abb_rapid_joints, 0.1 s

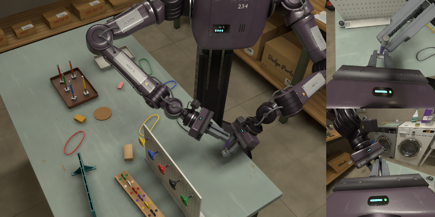R joints 75 62 -113 113 12 10 66, 500 -49 194, 44 86 -26, 89 -46 0, 6. L joints 46 30 -57 95 -60 -18 55, 504 -38 115, 19 -61 -77, -96 -29 0, 19. Torso joints 770. Base. Camera 1289 -278 1191, -68 1 -73, 3 100 -1
T_ROB_R: MoveAbsJ [74.7,62.3,-113.1,113.0,12.4,9.6,65.6], vmax, fine, tool0;
T_ROB_R: g_MoveTo 6.4;
T_ROB_L: MoveAbsJ [45.8,29.8,-56.8,94.7,-60.0,-18.4,54.5], vmax, fine, tool0;
T_ROB_L: g_MoveTo 19.5;
Set_torso [769.8];
Set_base [0.0,0.0,0.0];

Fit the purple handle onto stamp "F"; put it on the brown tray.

T_ROB_R: MoveAbsJ [74.1,61.9,-113.1,112.4,12.8,9.8,65.5], vmax, fine, tool0;
T_ROB_R: g_MoveTo 0.0;
T_ROB_L: MoveAbsJ [45.7,29.8,-56.9,94.6,-60.0,-18.5,54.5], vmax, fine, tool0;
T_ROB_L: g_MoveTo 0.4;
Set_base [0.2,0.0,0.0];
